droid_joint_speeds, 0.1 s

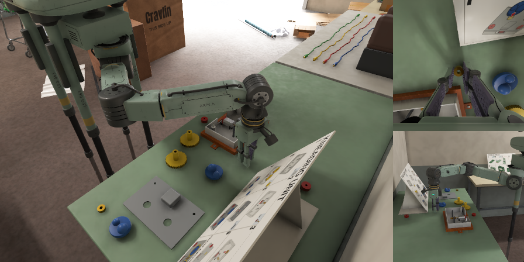R joints 37 98 -86 83 98 -95 -123, 805 53 32, 1 0 -100, -18 -98 0, 19. Torso joints 618. Base. Camera 1060 -445 622, -52 54 -66, 74 67 -3

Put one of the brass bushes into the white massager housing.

[0.14, 0.14, 0.18, 0.56, -0.11, 0.20, 0.23, 0.90, 0.002, 0.000, 0.000, 0.00]
